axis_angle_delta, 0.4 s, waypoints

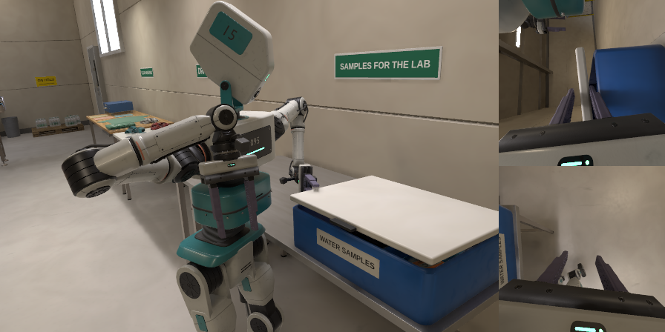R 309 -313 312, 18 -11 -98, -54 -84 0, 69. L 226 262 196, 67 -74 3, -3 -7 -100, 37. Base. Camera 799 -906 687, -58 77 -28, 81 58 -7

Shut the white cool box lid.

right position: 0.0 0.0 0.0
left position: -1.4 0.8 -0.3; rotation: 0.86 -0.49 -0.18 0.5; gripper: 3.6
base: 0.0 0.0 0.0
